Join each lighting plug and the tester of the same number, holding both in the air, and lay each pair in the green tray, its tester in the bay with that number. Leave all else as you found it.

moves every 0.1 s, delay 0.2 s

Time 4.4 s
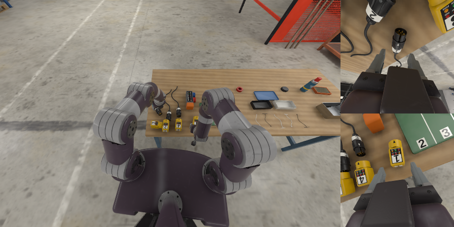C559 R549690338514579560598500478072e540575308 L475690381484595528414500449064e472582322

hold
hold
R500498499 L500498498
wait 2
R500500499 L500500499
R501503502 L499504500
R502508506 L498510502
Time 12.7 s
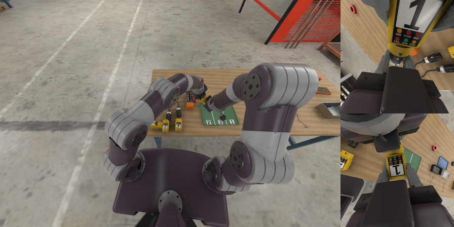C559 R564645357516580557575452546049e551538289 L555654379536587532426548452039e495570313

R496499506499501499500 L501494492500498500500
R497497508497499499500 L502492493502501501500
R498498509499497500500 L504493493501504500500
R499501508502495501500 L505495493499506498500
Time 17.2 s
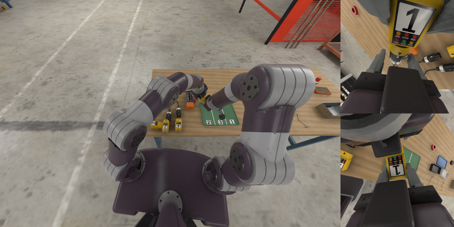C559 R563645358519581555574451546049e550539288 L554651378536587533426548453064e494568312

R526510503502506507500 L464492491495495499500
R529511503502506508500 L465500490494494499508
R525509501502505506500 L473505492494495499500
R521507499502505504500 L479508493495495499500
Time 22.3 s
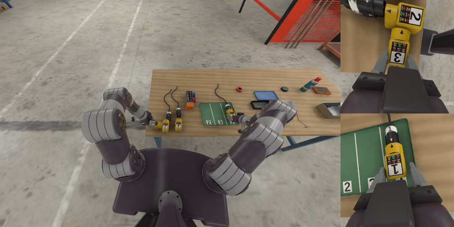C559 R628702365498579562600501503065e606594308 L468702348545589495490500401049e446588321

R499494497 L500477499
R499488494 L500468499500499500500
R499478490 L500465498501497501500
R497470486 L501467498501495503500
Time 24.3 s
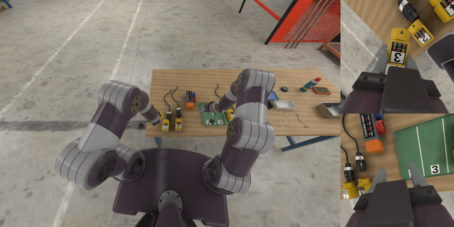C559 R563679368493590543600509499065e560562317 L473672345488588545547545424049e470556295

R449504506496498499500e464506503 L504490497513490507500
R449505506496498497500 L503489497514490507500
R450509506497498497500 L503489497514491508500
R454513507498499497500 L503489496514491508500
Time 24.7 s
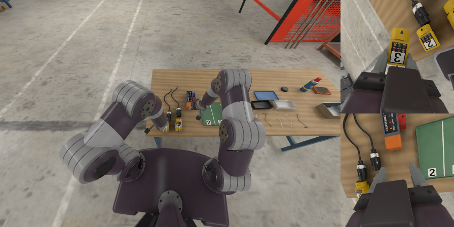C559 R541680371494593537600506501065e544565319 L475668344471576558552564443049e480558294

R462515507498500497500 L504489496514491507500
R470515506498500498500 L504489496513492507500
R481513505499500499500 L504490496512493506500
R490510504500501499500 L503492497511493505500
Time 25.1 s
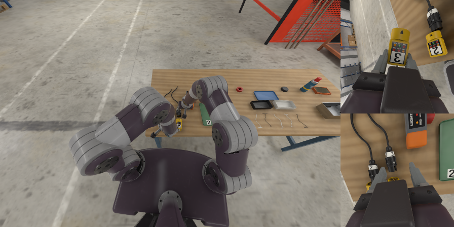C559 R525686374498594534600501502065e535572318 L476664343457561566551577462049e488562292

R496505501 L502494497508495504500
L502496498505497502500
R500499499
L500499499
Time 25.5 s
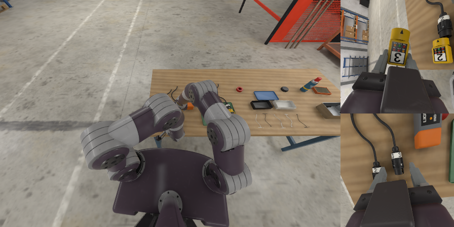C559 R519690376500595532600500500065e530578319 L477660342446546570547586480049e494566291

L499499499
hold
hold
hold
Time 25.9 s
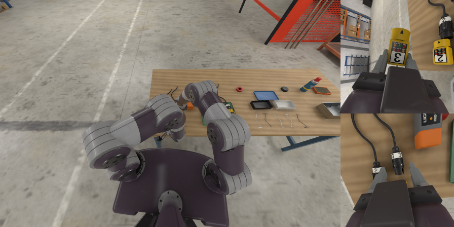C559 R519690376500595532600500501065e530578319 L477660342445545570547586482049e495567291

R501499499 L501499499
hold
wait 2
R500501501
R500504503
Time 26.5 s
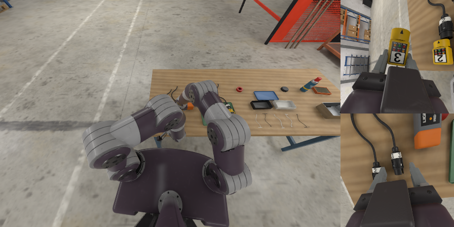C559 R519690376500595532600500501065e530578319 L478660342445545570547586481049e495567291

R500510506
R499516508 L500499499501499501500
R499522510
R500525511 L500499499500500500500
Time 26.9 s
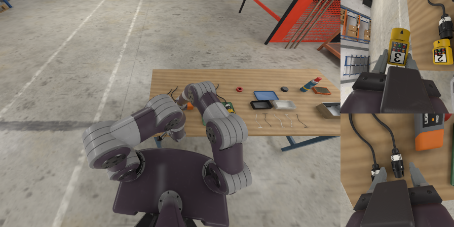C559 R519694378500595532600500501065e530580321 L478660342445545570547586482049e495567291

R500523509
R500518507
R500511504
R500505502
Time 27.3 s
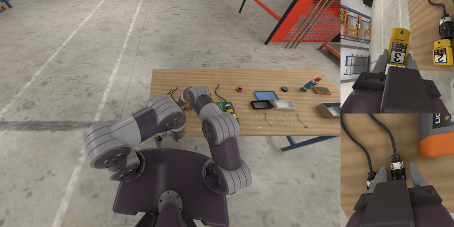C559 R519704383500595532600500501065e530591325 L478660342444545570547587482049e495567291

R500502500
hold
hold
R500499499500500500460
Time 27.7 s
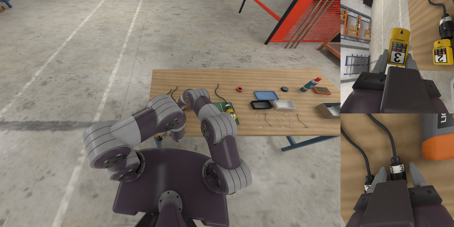C559 R519707384500595532600500501065e530595326 L478660342444545570547587482049e495567291

R500499499500500500460
R500499499500500500460
R500499499500500500461
R500498499
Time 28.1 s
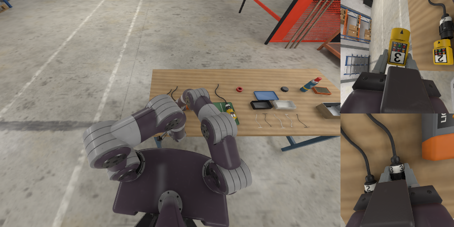C559 R519707384500595532600500501039e530595326 L478660342444545570547587482049e495567291

R500493499
R500485499 L501499499
R500474498 L506498500
R500463498 L512497501
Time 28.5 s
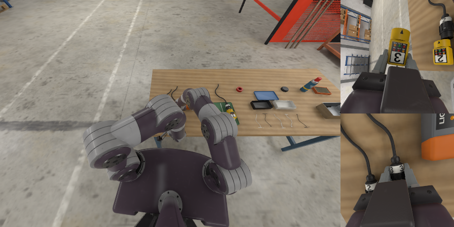C559 R519705384500595532600500501039e530594326 L478660342444545570547587482049e495567291

R501454499 L522495504
R503449500500501501500 L532493507
R509452502501503502500 L541492509
R516458504502506504500 L547494511
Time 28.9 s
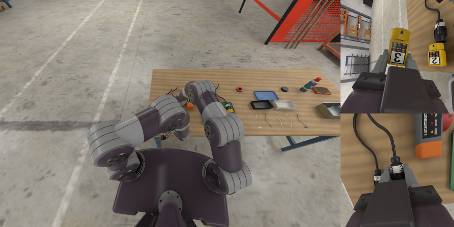C559 R520689384500594533600500501039e531581323 L485659343444545570547587482049e498567291

R526464507502510506500 L550496512
R534470510503512508500 L550498512
R538475510503514509500 L550501511
R538477507504515510500 L549503511
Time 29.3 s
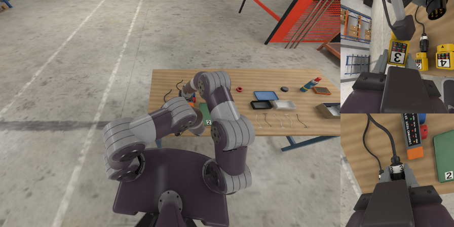C559 R528672386497593536599508490039e537567319 L505657348444545569546587482049e506570292

R533480501504514509500 L543505510
R526483496503511507500 L536505508
R516488492502508504500 L525504506
R507492491501505502500 L514502504
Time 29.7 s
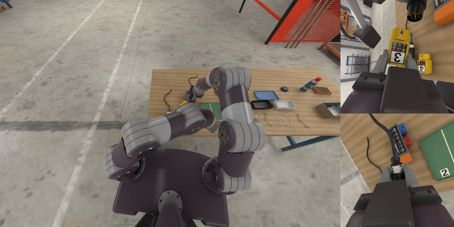C559 R544662388491590542592524469039e549560315 L527659353444545569546587482049e517582293

R502496494 L505501501
hold
hold
hold
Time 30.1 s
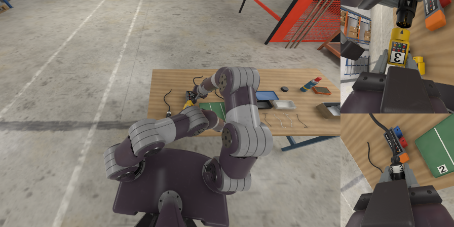C559 R546660386491590543590526466039e550558312 L531660354444545570547587482049e519585294

hold
hold
R497498498 L498498499
hold
R498499499501500500500
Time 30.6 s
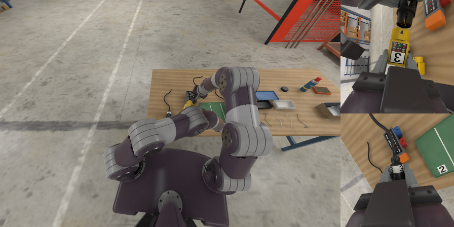C559 R546660386491590543590526465039e550558312 L531660354444545570547587482049e519585294

hold
hold
hold
hold
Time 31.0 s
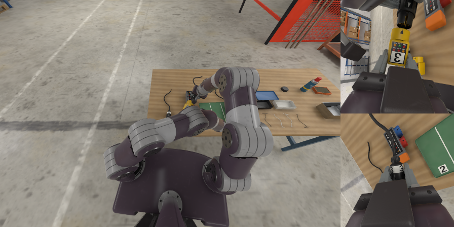C559 R546661386491589544590526466039e550558312 L531660354444545570547587482049e519585294

R495499501500500500500
R491501502
R489502502 L498499500
R489501502500500500500
R493500500 L499499500
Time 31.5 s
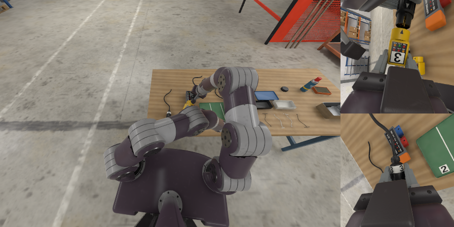C559 R544661387491590543590526465039e549558313 L531660354444545570547587482049e519585294

R497500498 L500499500
R498498497 L500499501
R498498496 L500499501
R498499496 L500499502
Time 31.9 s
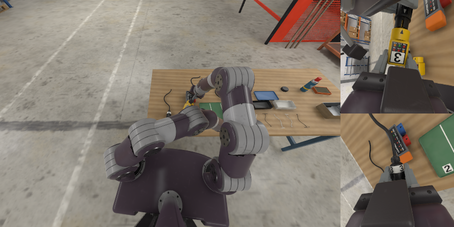C559 R542662387491590543590526465039e548559314 L531660355444545570547587482049e519585294

R497500495 L500499503
R497500492 L501498505501501500500
R496500490498500501500 L502498507
R496500489
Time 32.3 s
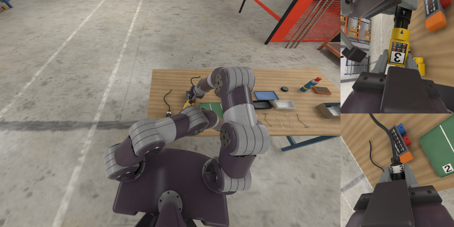C559 R541661387491589544590526466039e548559313 L531660355444545570547587482049e519585295

hold
hold
hold
hold
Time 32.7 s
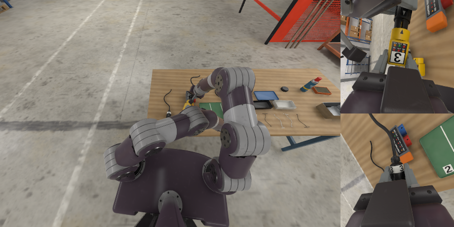C559 R541661387491589545590527466039e548558313 L531660355443543570546587483049e519586295

hold
R499502494 L500499501
R501502498498501500500 L498499497499501499500
R502499501 L497498496
R503496501 L497499496
R505495499
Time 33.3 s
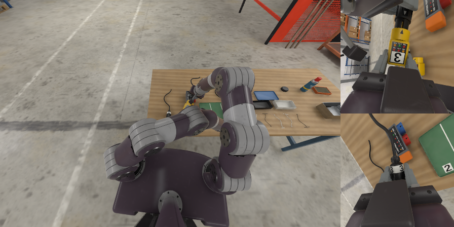C559 R542662387491590543590526465039e548559314 L531660355444545570547587482049e519585294

R506494497
R505495496
R503496497
hold
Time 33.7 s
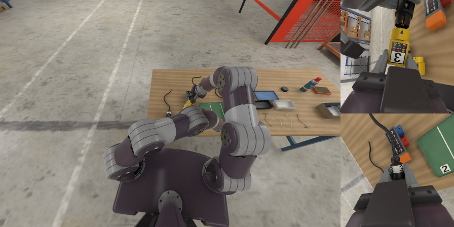C559 R545660387491590543590526465039e549558313 L531660354444545570547587482049e519585294

hold
hold
R496501500
R493503501
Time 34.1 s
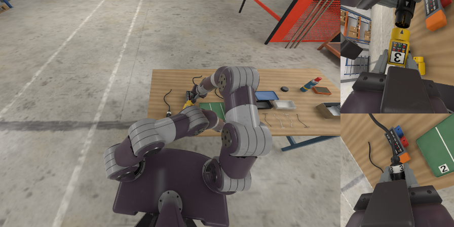C559 R545660386491590543590526465039e550557312 L531660354444545570547587482049e519585294

R491504501 L499499499
R491503501501500500500
R494501500 L499499500
R497499498 L500499500
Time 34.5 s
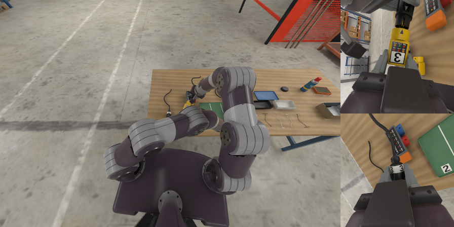C559 R543662387491590543590526465039e548559314 L531660354444545570547587482049e519585294

R498499497 L500499501
R498499497 L500499501
R498498496 L500499502
R498498495 L500499503
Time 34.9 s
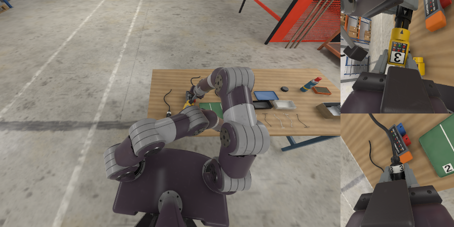C559 R542662387491589544590526465039e548559314 L531660355444545570547587482049e519585294

R497499494 L500499504500501500500
R497498494 L500499504
R497498494499499500500
hold
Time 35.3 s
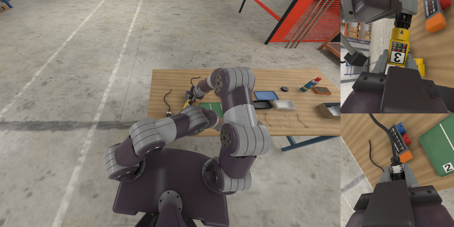C559 R541662386491589545590526465039e547558313 L531660356444544570546587482049e519586295

hold
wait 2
R497499494 L500500504500502500500
R497499492498499501500 L500500506501502500500
R496499491 L501500506501502499500
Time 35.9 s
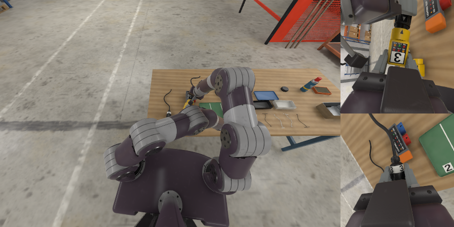C559 R541662386491589545590526466039e547558313 L532660356444544570547587482049e519586295

R496499490497499501500 L501499507501503499500
R495499489496498501500 L500500507501504499500
R495500489495497501500 L500500507501504499500
R495499489497497500500 L501499507498504500500
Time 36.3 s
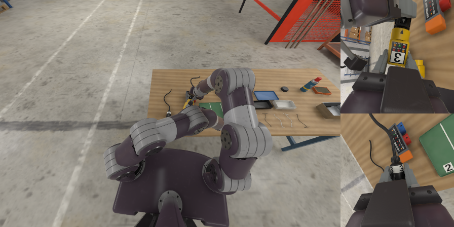C559 R541662385491589545590527466039e547558312 L532660358445543572546587483049e519586295

R496498489500498500500 L502498507496503501500
R497498488499501500500 L503498507498500500500
R498500488497503501500 L504500506500498499500
R497502489493502502500 L503502507503500498500
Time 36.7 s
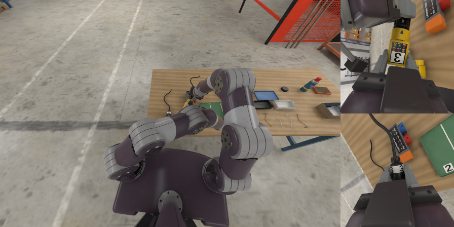C559 R540661385491588546590527467039e547558311 L532660357445544571545587481049e519585295

R496503489491500503500 L501503507504503497500
R495502489493497502500e501498503 L500502508503506498500e494501499
R494500489497494501500e501499499 L499499507500508499500
R494498489500495500500 L500497506497506500500
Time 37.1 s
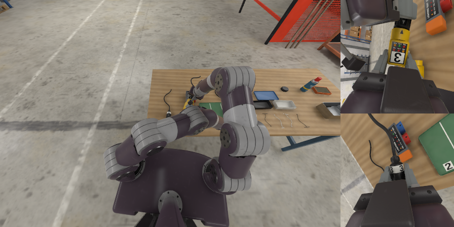C559 R541662385491590544589527464039e547558313 L532660358444543571547587485049e520587296

R496497489502498499500 L502496506496503501500
R498498489500502499500 L504497507497499501500
R498500489497504500500 L504500507499498500500
R497502490494502502500 L503502507503500498500
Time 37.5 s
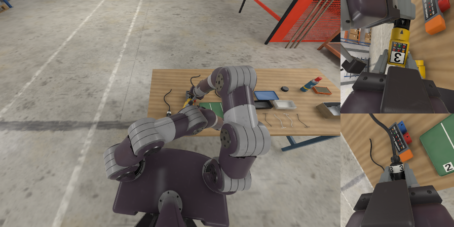C559 R541660385491588546590527466039e547556312 L532659358445544571546587481049e519586296

R496503489492500503500 L502503507505503497500
R495502488493497502500 L500502506503506498500
R494500489496494501500 L499499506500508499500
R494498490500495500500 L500497506497506501500
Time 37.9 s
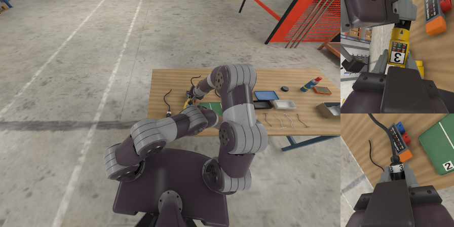C559 R541661384491589544589527464039e547556313 L532660358444543571547587485049e519588295

R496498490502498499500 L501496506496503501500
R498498490500501499500 L504497506497500500500
R498500489498504500500 L504499506499497500500
R497502490495502502500 L503502507503499499500
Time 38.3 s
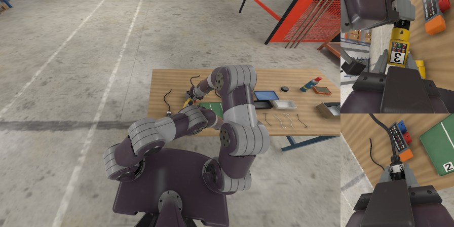C559 R540661384491589545591527467039e547556312 L532659358446544572546587482049e518586295

R496503490492500503500 L501503507505503497500
R496502489494498502500 L500501506503505498500
R495500489497496500500 L500498506500506499500
R496500489498497500500 L500497505499504500500
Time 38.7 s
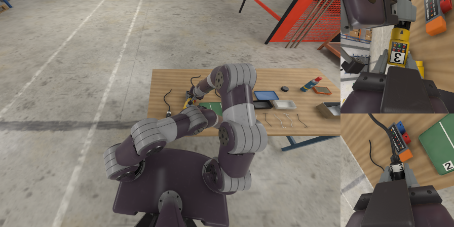C559 R540661384491589544590527464039e547556314 L532660358444543571547587485049e519588296

R496500490498499500500 L501498505499502500500
R497501493499499500500 L502498504499501500500
R498501496500499500500 L501498501499500500500
R499501498 L500497499499500500500
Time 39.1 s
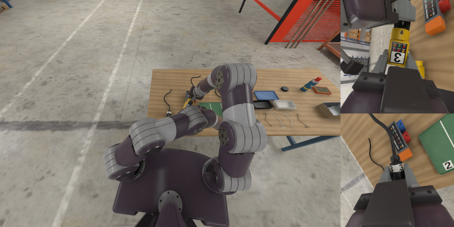C559 R540661384491590543590526465039e547556314 L532660358445543571547587483049e519587296

R499500500501500499500 L499497497499500500500
R498500501502500499500
R498499502
R498499501 L499497499
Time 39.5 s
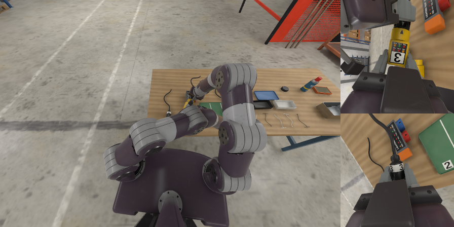C559 R541662383490590542590526465039e547556314 L532660358444545570547587481049e519586296

R498499500 L499497500
hold
hold
L499498500501500500523
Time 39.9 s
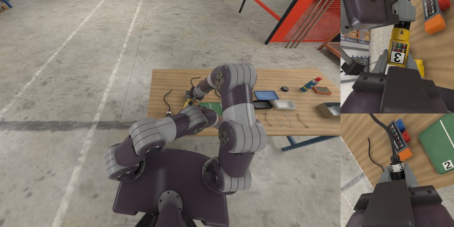C559 R540661384491590543590526465039e547556314 L532660358444545570546587481049e519586296

hold
hold
hold
R499498499 L499498496
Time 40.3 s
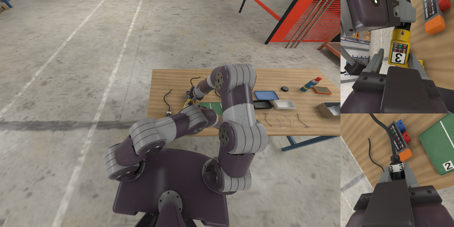C559 R540662384491589544590526466039e547556313 L532659358444544570546587482072e519586296

L500497491
R502498499499499500500 L502495484
R507496499499499499500 L505492476
R517494500499497498500 L506490471499499498500
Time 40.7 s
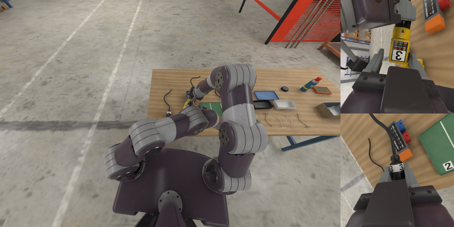C559 R541662384491590544590526466039e547556313 L533658355444544570546587482072e519585293

R528492501498495497500 L503492470499499496500
R537493502496494496500 L497498473499498493500e492488487
R545495504495493495500 L488505480498497490500e487487493
R549499504495492495500 L480512488496496487500
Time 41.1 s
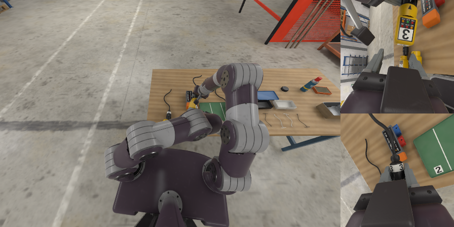C559 R552659385491591540594521472039e553555314 L534656343446548569552584482072e518580287

R551503505496491494500 L474517492496495484500
R550509504496491494500 L472519494496495483500
R550512504496492494500 L472518494496496483500
R548516503496492494500 L472518495496496483500
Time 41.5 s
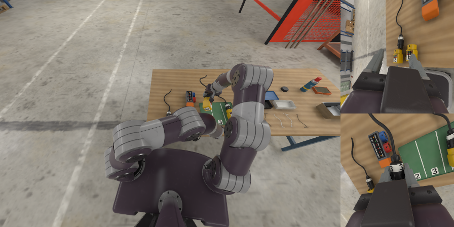C559 R574662387493595532598513484039e565561317 L524663339455563563570569482072e510573287

R547519503496491494500 L472519495496495483500
R543522503496492494500 L472519494496495483500
R536522503496493495500 L472518494495496483500
R527518502497495496500 L472518495496496483500
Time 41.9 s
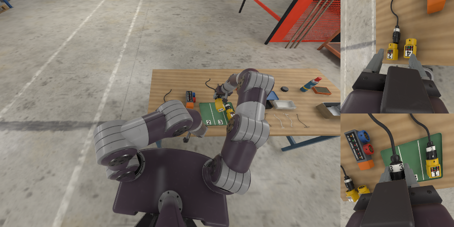C559 R593669388496597525600506495039e573569321 L514671338467574558584551483072e502569288

R517511502499497497500 L472518494496496484500
R509505500500498498500 L472517494496496484500
R502501499 L472517495496495483500
L474516495497496484500e469507499
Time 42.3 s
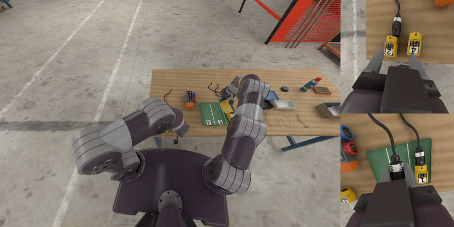C559 R604677389499598521600501502039e580581324 L501680336486585551596524487072e486567288

L478513495497497487500e479505503
L484510495497497490500e487502506
L489507497499498493500e492502506
L494504498500499496500e496501504
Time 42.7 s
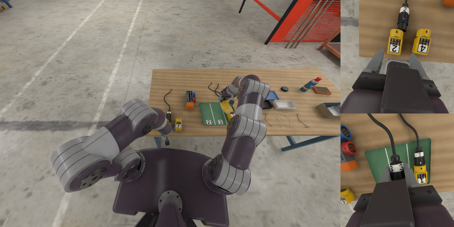C559 R604676389499598521600500502039e581581324 L493686334499589546599505491072e477569288

hold
L499499499
hold
hold
